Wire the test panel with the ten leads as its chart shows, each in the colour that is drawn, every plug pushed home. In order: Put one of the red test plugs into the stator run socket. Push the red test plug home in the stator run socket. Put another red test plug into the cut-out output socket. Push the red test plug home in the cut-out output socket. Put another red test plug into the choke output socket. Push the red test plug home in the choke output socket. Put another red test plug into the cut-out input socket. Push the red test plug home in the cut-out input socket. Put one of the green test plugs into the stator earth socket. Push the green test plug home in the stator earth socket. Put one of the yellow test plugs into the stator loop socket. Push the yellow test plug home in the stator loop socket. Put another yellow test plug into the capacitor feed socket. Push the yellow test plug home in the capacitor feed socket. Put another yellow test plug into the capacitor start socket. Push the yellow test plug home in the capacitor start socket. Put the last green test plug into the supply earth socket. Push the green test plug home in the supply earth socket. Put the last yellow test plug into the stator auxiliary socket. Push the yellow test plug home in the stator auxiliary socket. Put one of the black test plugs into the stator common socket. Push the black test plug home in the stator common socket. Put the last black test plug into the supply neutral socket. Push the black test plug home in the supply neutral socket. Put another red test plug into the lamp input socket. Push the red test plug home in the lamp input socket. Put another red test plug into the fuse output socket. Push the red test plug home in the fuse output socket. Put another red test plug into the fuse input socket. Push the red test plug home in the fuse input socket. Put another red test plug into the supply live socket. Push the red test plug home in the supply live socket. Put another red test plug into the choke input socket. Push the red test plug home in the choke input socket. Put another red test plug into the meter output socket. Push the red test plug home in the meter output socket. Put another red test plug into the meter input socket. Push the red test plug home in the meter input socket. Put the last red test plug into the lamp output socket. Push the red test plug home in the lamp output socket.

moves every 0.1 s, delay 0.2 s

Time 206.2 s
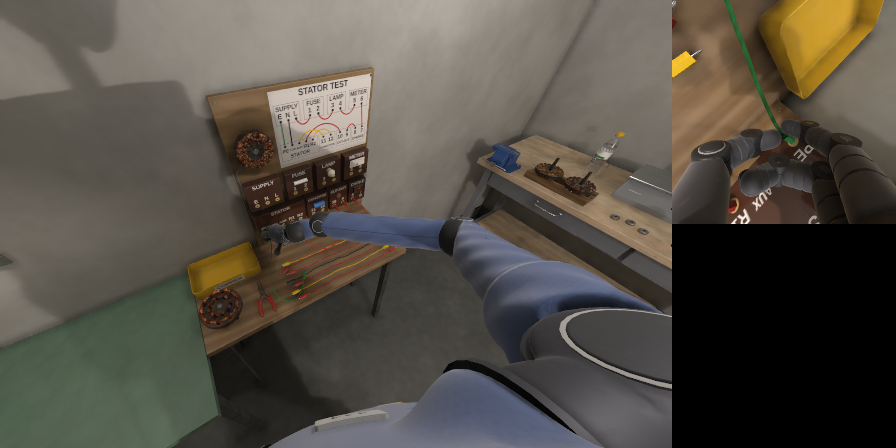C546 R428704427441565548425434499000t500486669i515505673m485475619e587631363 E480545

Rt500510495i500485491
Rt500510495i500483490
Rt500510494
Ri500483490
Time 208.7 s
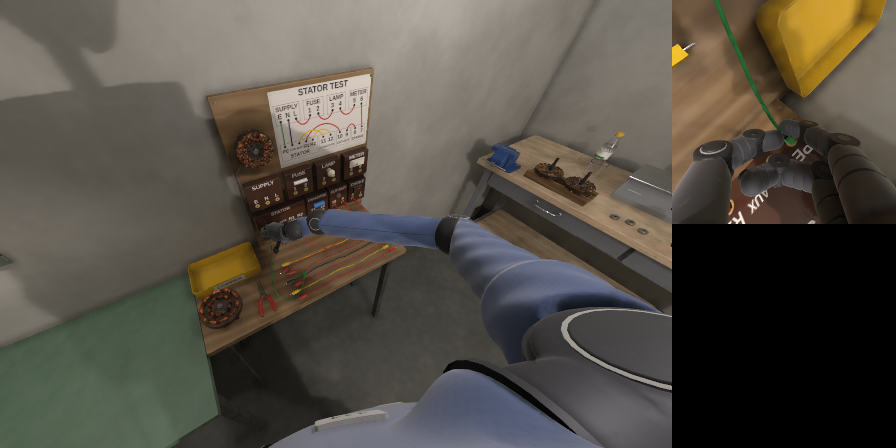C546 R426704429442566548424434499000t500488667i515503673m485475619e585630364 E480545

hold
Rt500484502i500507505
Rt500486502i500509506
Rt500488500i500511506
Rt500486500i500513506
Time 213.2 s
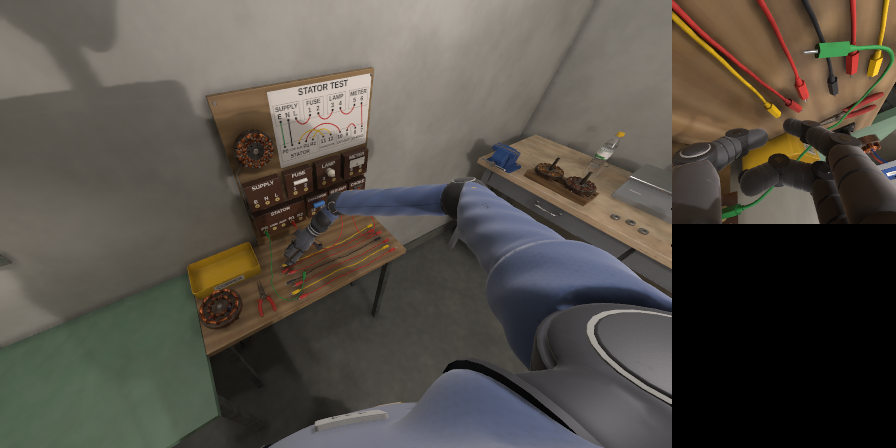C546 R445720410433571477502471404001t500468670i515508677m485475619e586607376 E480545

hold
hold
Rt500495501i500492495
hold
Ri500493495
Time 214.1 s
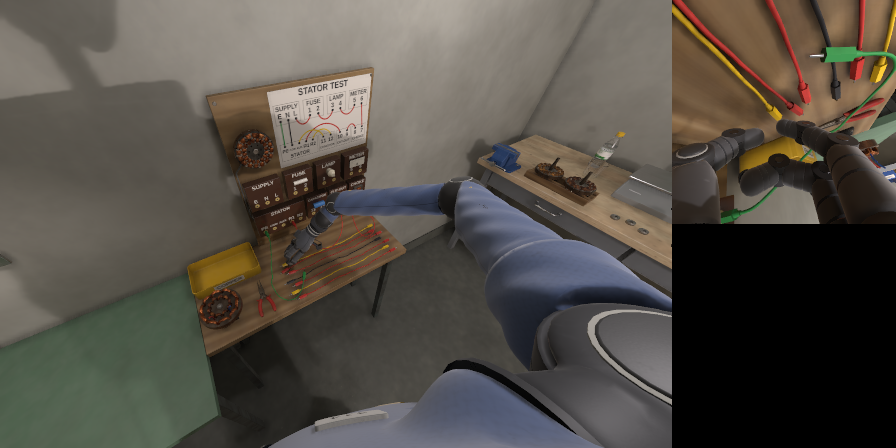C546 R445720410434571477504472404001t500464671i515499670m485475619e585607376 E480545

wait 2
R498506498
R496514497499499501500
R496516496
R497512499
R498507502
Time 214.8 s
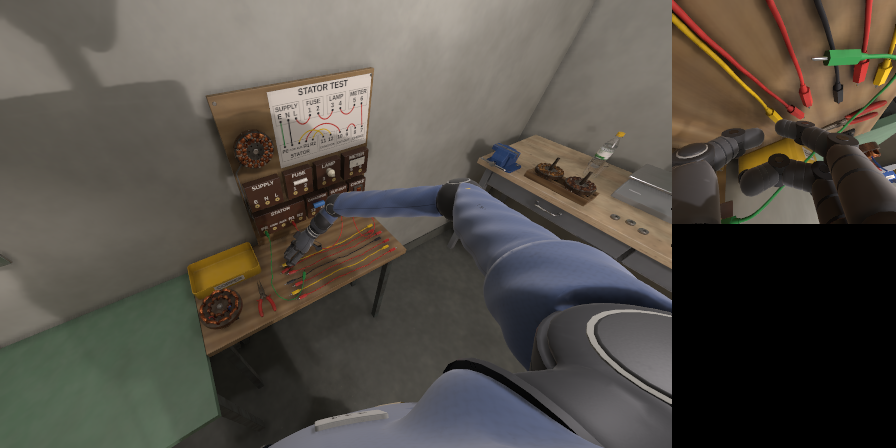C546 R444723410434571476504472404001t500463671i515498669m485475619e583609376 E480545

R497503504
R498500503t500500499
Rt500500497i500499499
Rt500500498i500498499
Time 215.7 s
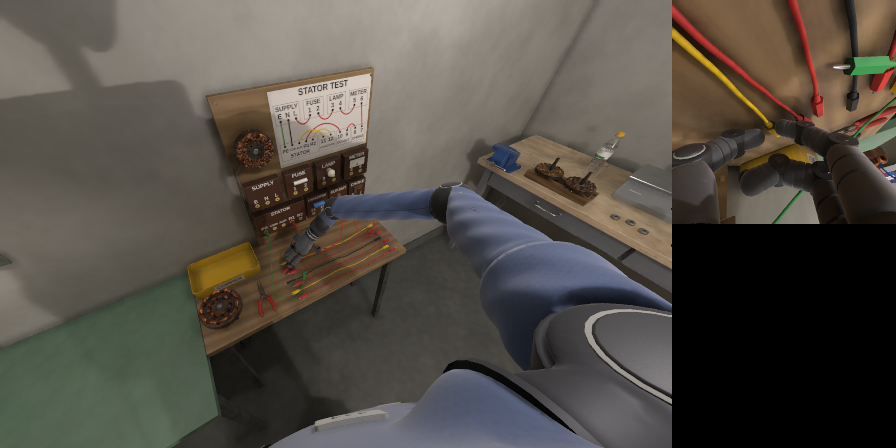C546 R443728411433571476505471404000t500465668i515498669m485475619e580611376 E480545

Rt500516501
Rt500517498
Rt500520494i500497498
Rt500519493i500493496
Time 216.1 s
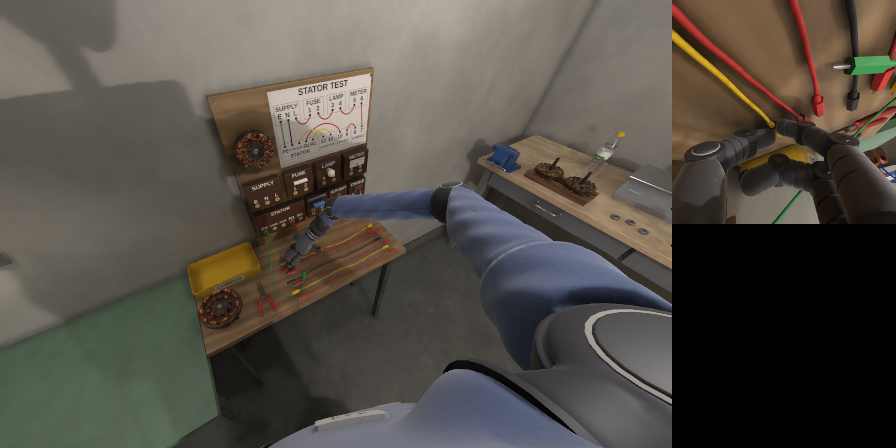C546 R443728411433571476505471404000t500479670i515500670m485475619e580611376 E480545

Ri500486493
Ri500483491
Ri500483490
hold
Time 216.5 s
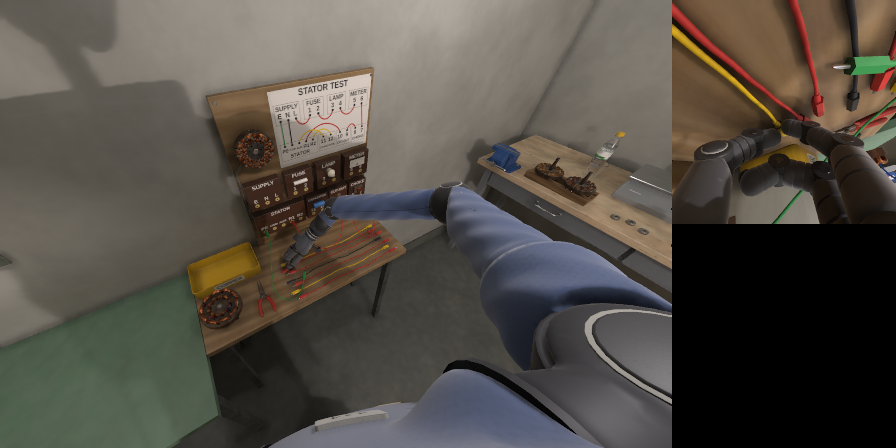C546 R443728411433571476505471404000t500485671i515505672m485475619e580611376 E480545

hold
R499498499
R499497499
hold
R500496499
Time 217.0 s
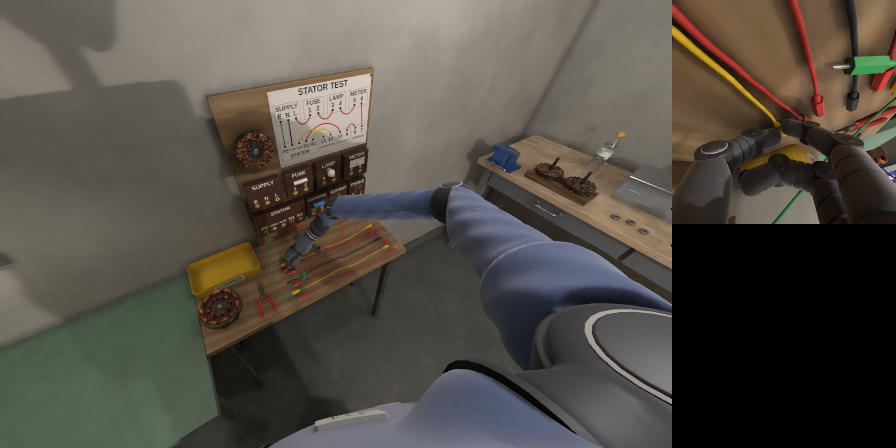C546 R443728411433571476505471404000t500485671i515505672m485475619e580611376 E480545

R500496499
R500495499
R499494499e499496502
R499492499e500495502
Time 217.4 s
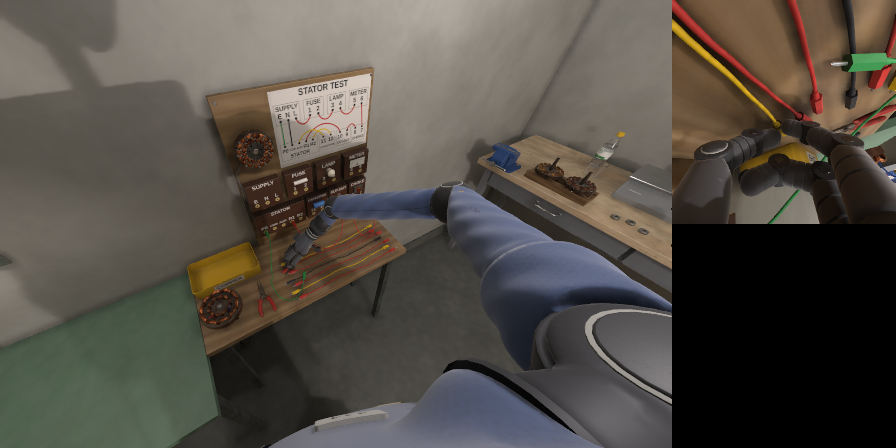C546 R443726411433571476505471404000t500485671i515505672m485475619e580611376 E480545

R500493499e499497501
R500497498e499500499
Re497501500
hold
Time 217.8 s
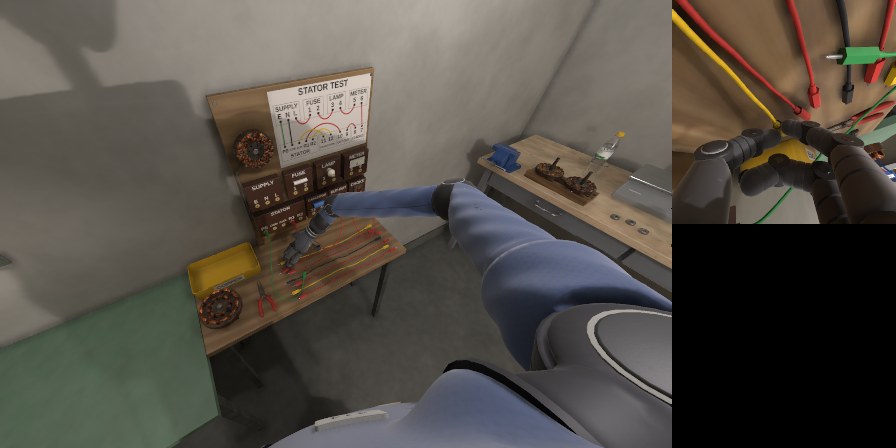C546 R443724411433571476505471404000t500485671i515505672m485475619e581609377 E480545

hold
Rt500509497i500489496
Rt500516492i500485493
Rt500520491i500484492
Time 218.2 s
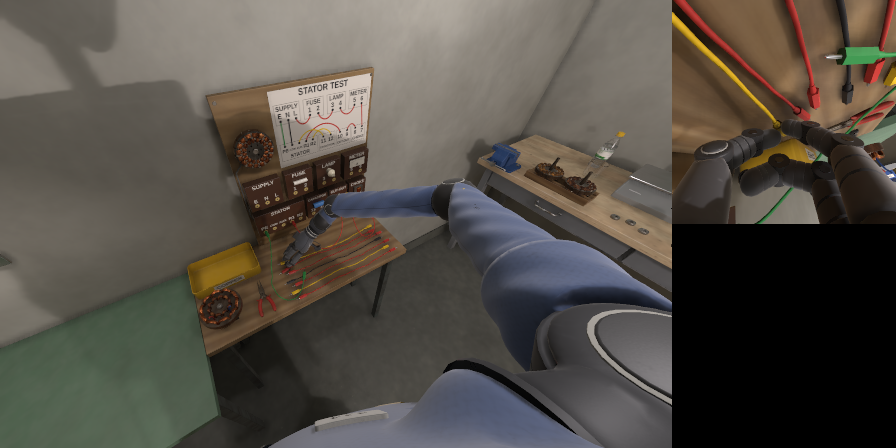C546 R443724411433570476505471404000t500485671i515505672m485475619e581609377 E480545

Rt500522490i500483490
Rt500523490
Rt500523490i500483490
hold
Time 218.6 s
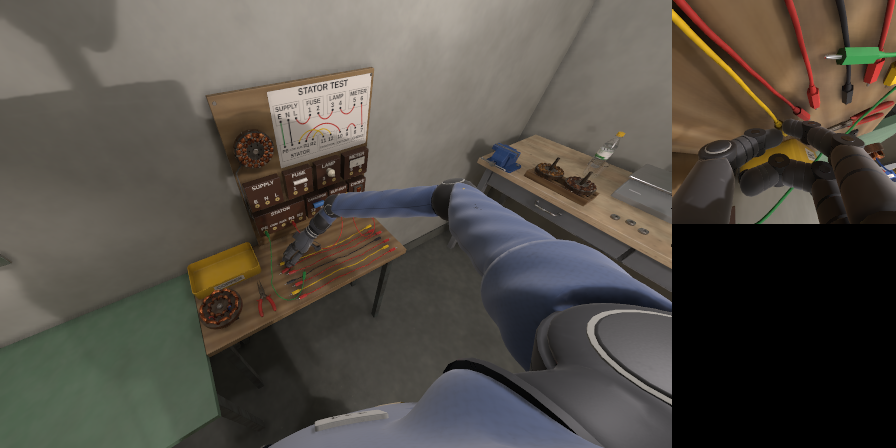C546 R443724411433570476505471404000t500488673i515508673m485475619e581609377 E480545

hold
hold
hold
R499489491500502500500
R498479482500503500500
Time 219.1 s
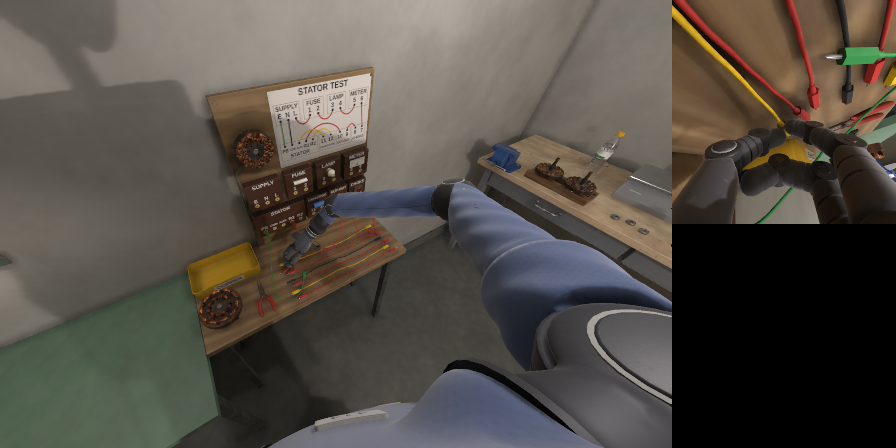C546 R443724411433570476505471404000t500491674i515510674m485475620e581609377 E480545

R498471470500506500500
R496468460499508500500
R496467454498509500500
R495465454498509500500e527497492
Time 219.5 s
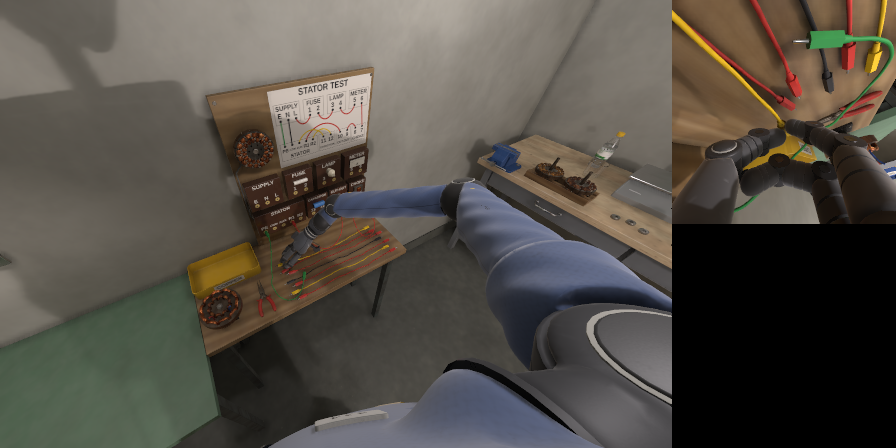C546 R442717404432571479500471404000t500491674i515510674m485475620e588608375 E480545

R496466454498509500500
R495465453498508500500
R495465452498508500500
R495465453499509500500
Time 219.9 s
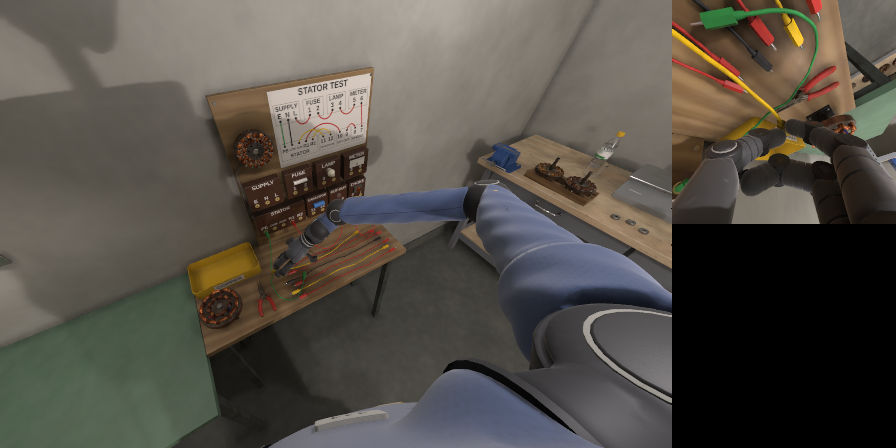C546 R441702384430571488485469406000t500491674i515510674m485475620e602607371 E480545

R495465453499509500500e510498496
R495466453498509500500e505496499
R495466453498509500500
R497468457498510500500
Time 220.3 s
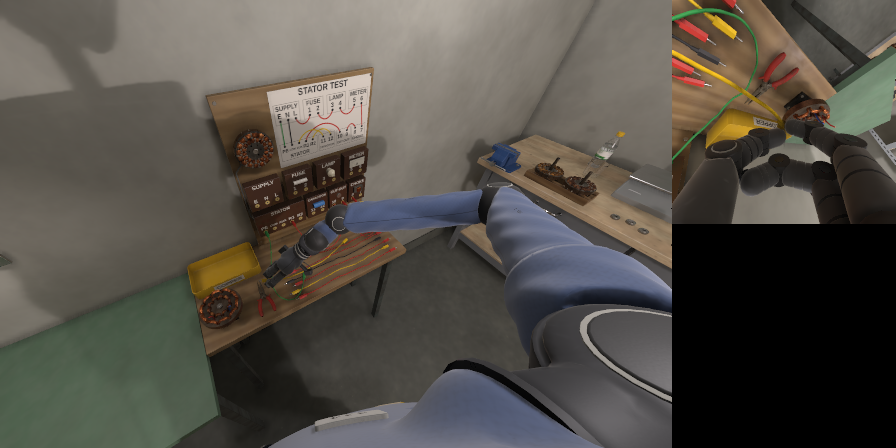C546 R439689367430571495474468409000t500491674i515510674m485475620e606607370 E480545

R505478479498512500500
R513492505498515500500
R519505528497517500500
R521513540497516500500e523499489
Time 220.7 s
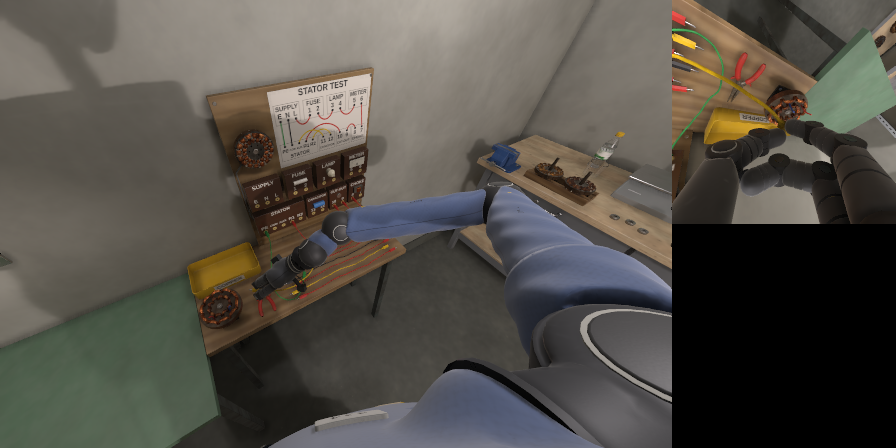C546 R439677352430571504460466415000t500491674i515510674m485475620e607606370 E480545

R523517546498516500500e523499488
R522517546498516500500e521500489
R522517545498516501500e519500489
R522516545498515501500e516501490
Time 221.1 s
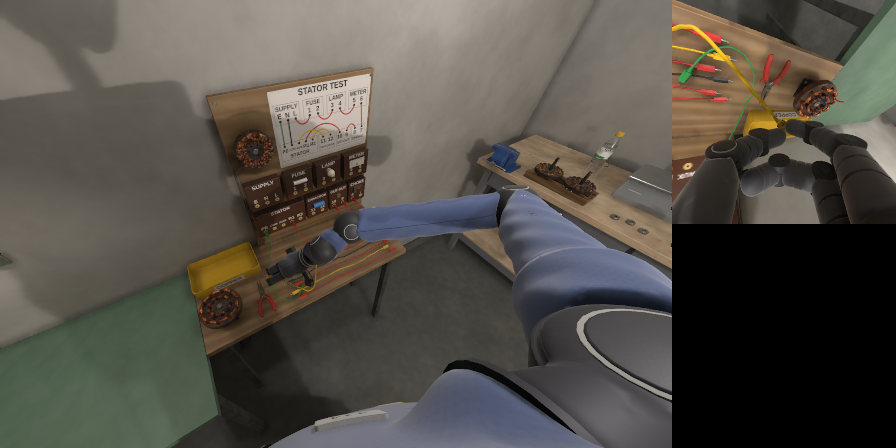C546 R449682370433572520439462431000t500491674i515510674m485475620e616606364 E480545

R523516546499516501500e514502490
R523516547499516501500
R523516546499516501500
R522516545498516501500
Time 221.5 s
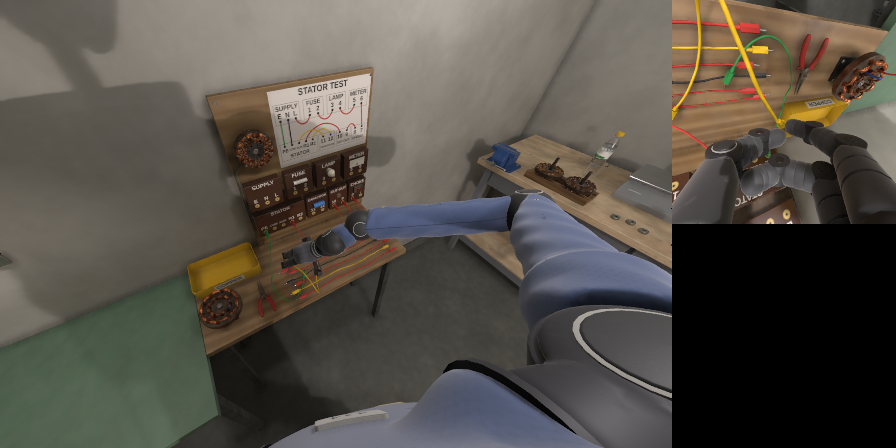C546 R457689388437572530427459445000t500491674i515510674m485475620e621607362 E480545

R522516545498516501500
R520515546499516501500
R515514546499515501500e494505501
R509512546499514501500e488504506
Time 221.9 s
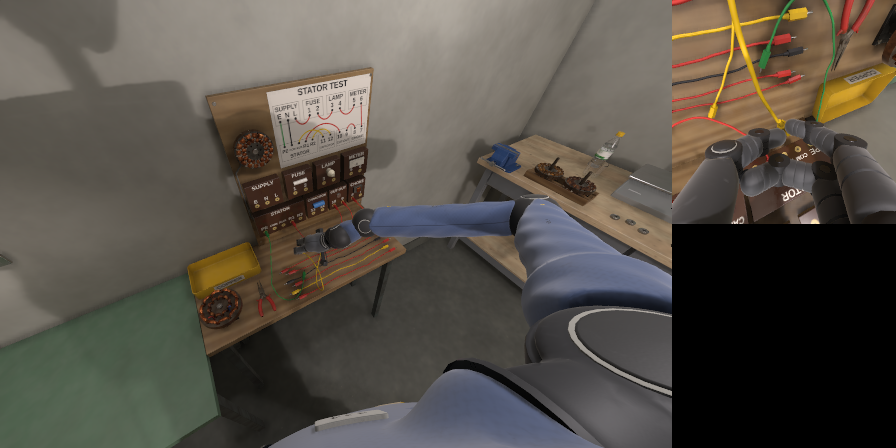C546 R467696408444572541417456464000t500491674i515510674m485475620e623609359 E480545

R499507544500512500500
R491504540500509500500
R487500534500507500500
R486499526500505500500
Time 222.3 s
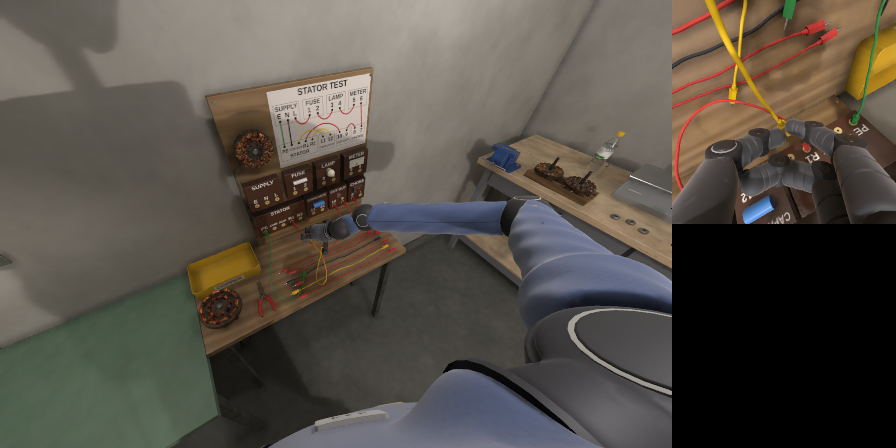C546 R471702431453572551412455483000t500491674i515510674m485475620e616611362 E480545

R488498517500503500500
R492498511
hold
R498498500501501500500
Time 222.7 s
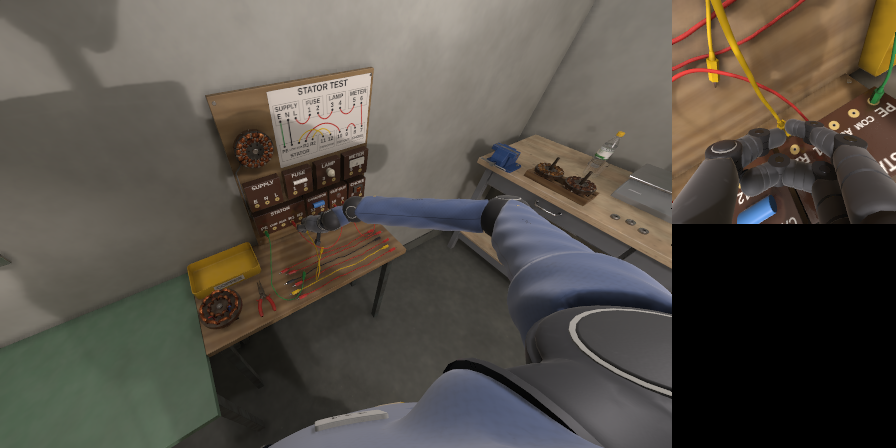C546 R467703441456572553412454489000t500491674i515510674m485475620e610613364 E480545

R499498499
hold
hold
hold
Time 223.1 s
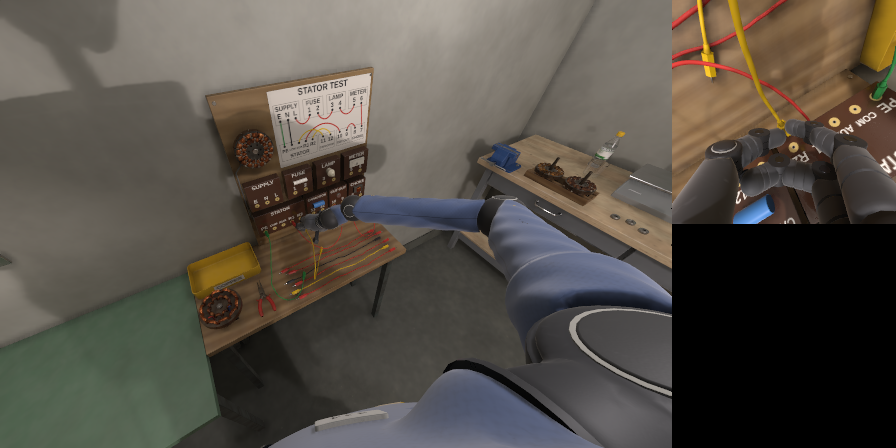C546 R466703442456572554412454490000t500491674i515510674m485475620e609614365 E480545

hold
R499494507e496495504
R498491516e493492507
R496491517
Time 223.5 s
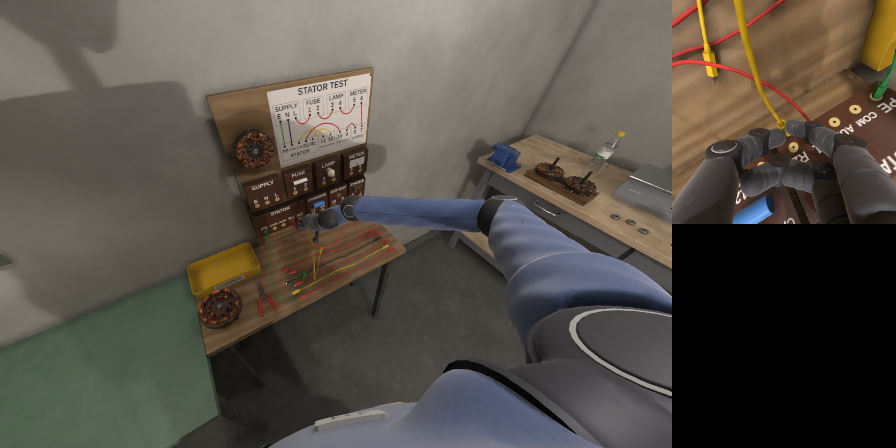C546 R466703442456572554412454490000t500491674i515510674m485475620e608613365 E480545

R495496512499500499500
R495497509
R495496507500500500500
R496497505
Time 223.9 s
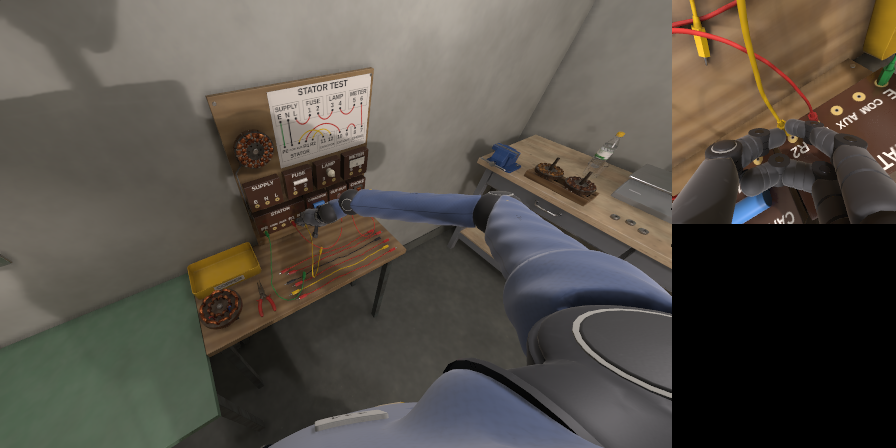C546 R465701449457572553412455490000t500491674i515510674m485475620e606612367 E480545

R496497505
R497498504
hold
hold
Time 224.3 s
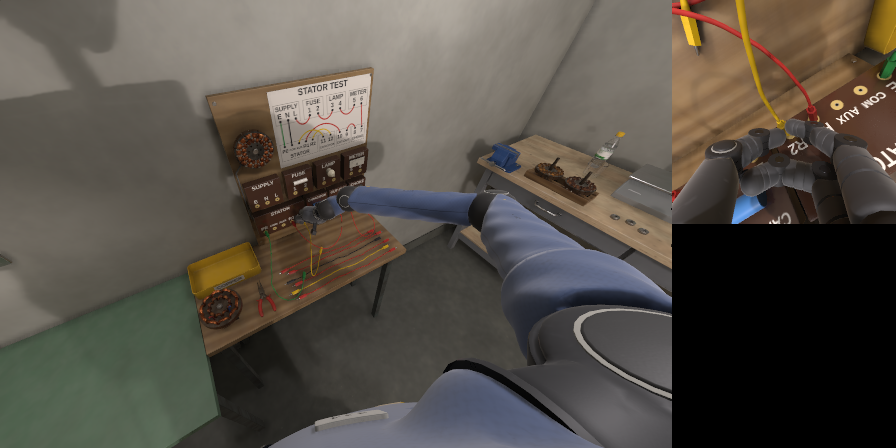C546 R464701451456573553412455490000t500491674i515510674m485475620e603612368 E480545

hold
hold
Rt500484502i500508502
Rt500488500i500513504
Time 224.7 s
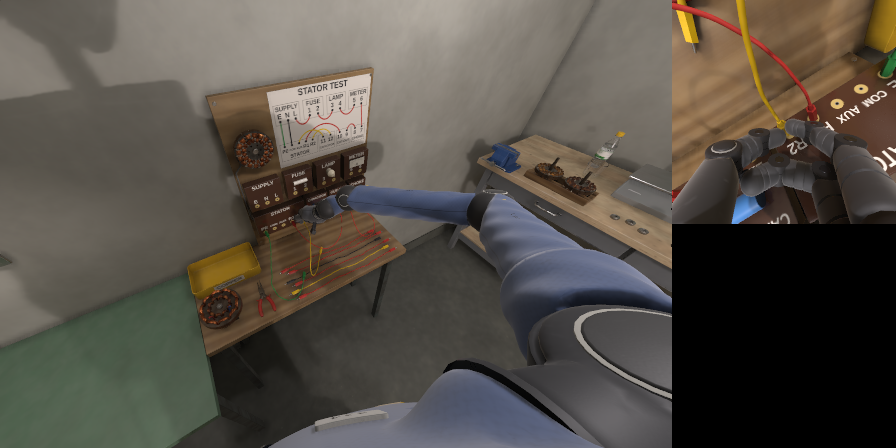C546 R463701452457573553412455490000t500491674i515510674m485475620e603612368 E480545

Rt500488500i500517506
Rt500488499i500507504
Rt500489499i500496501
Rt500494498i500492499
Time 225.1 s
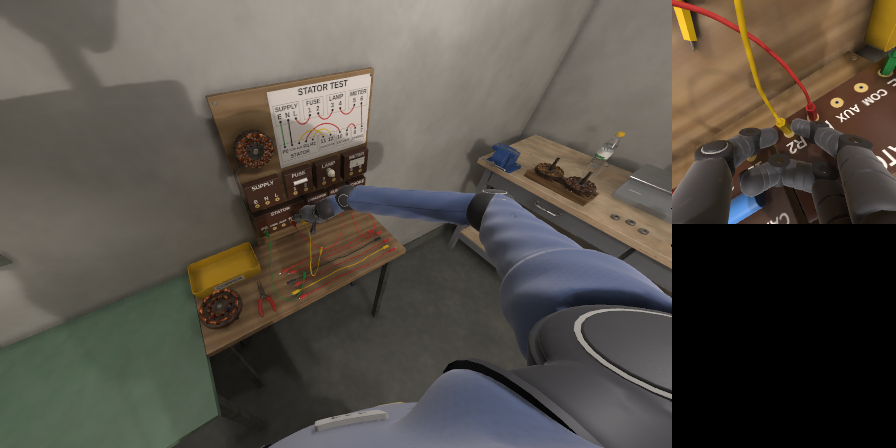C546 R463700452457573553412454490000t500479674i515523678m485475620e603612368 E480545

Rt500501497i500493499
Rt500504497
Rt500505497
Rt500503498
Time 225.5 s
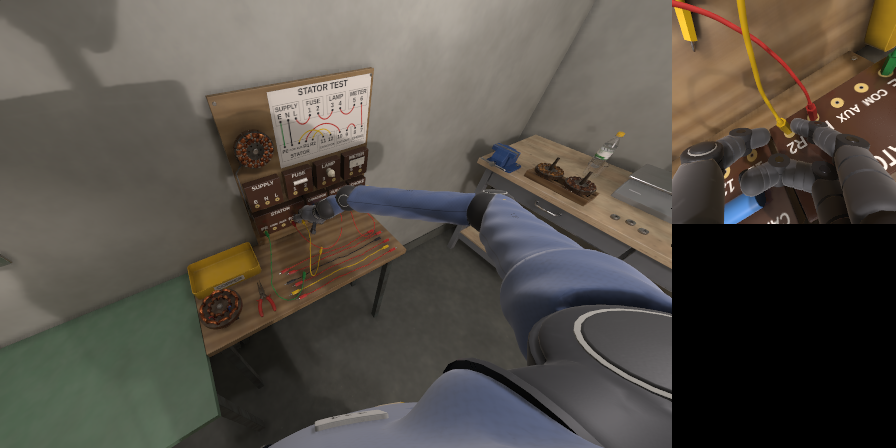C546 R463700452457573553412454490002t500471672i515517678m485475620e603612368 E480545

hold
hold
R500499493501501501500
R501501488502503501500
R501505488502503501500
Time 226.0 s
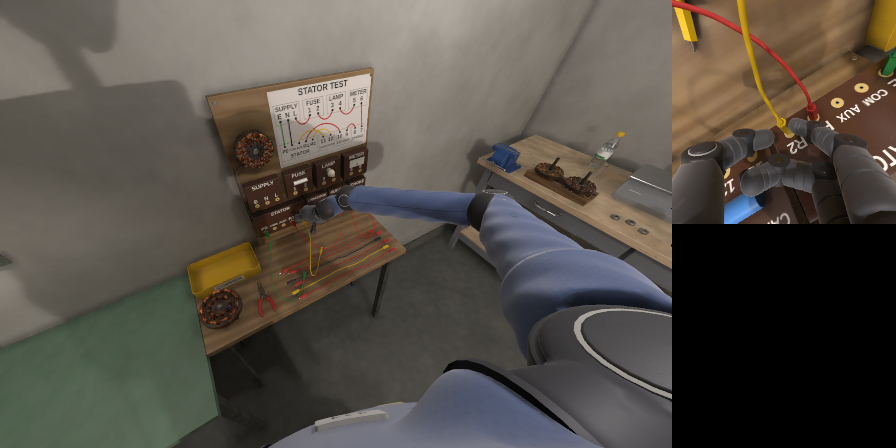C546 R463700452456572554412454490000t500476669i515515678m485475620e603612368 E480545

R500506492502502501500
R500505495
R499501498
hold
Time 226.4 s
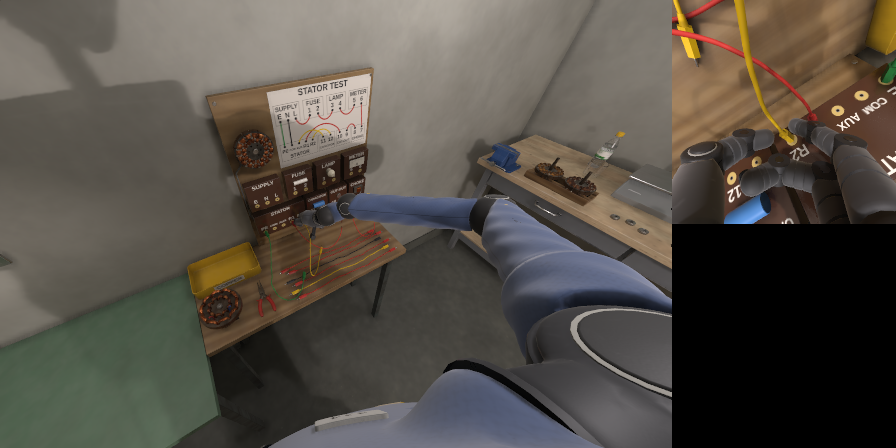C546 R464703448457570557412453492000t500476669i515515678m485475620e605615366 E480545

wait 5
R499498499
hold
hold
hold
R500497499
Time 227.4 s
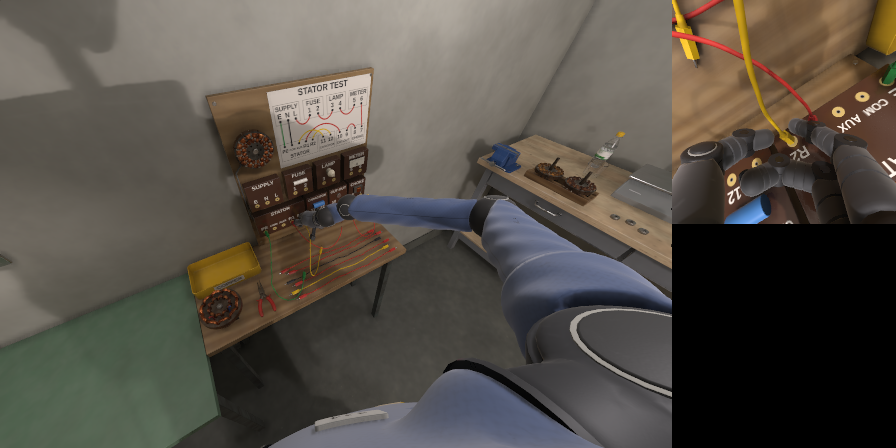C546 R464703449457570557412453492000t500476669i515515678m485475620e605615366 E480545

hold
R500497499
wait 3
Rt500513499i500485493
hold
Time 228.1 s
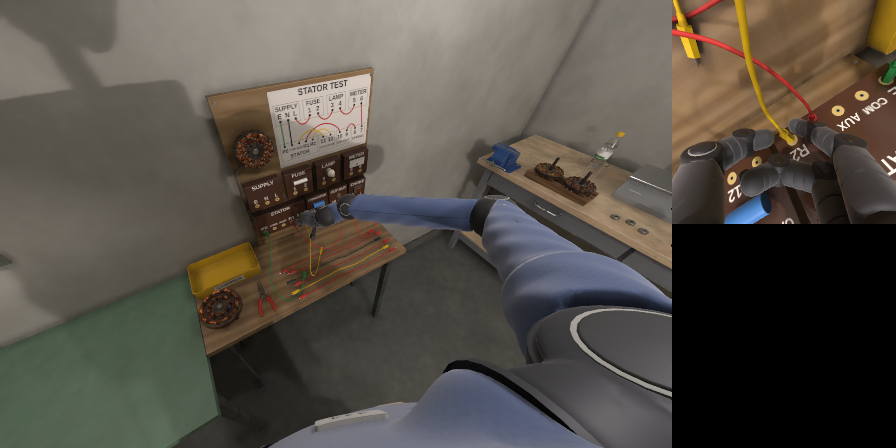C546 R464703449457570557412453492000t500476669i515515678m485475620e605615366 E480545

Ri500488494
Rt500505499i500494496
Rt500508496i500490494
Rt500510494i500486491
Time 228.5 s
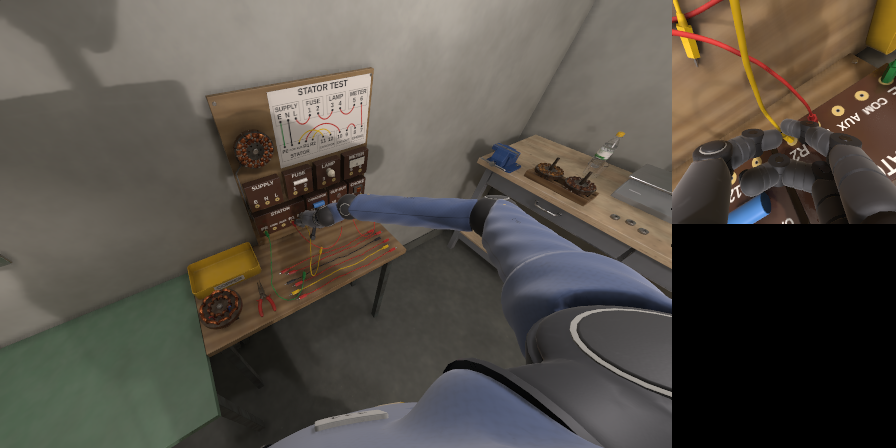C546 R464703449457570557412453492000t500487669i515505673m485475620e605615366 E480545

Ri500483489
Rt500510494
Ri500483490
R499498498t500510494
